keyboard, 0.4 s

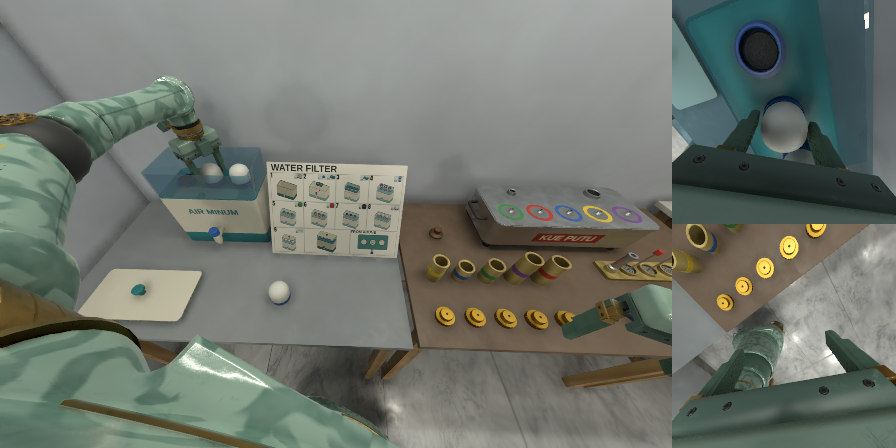R 421 369 86, 0 100 0, 91 0 -41, 110. L -376 399 566, 0 100 2, 54 -2 84, 66. Base. Head 24 48. Camera 639, 0 74 67, 100 0 0

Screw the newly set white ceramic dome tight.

L> x20
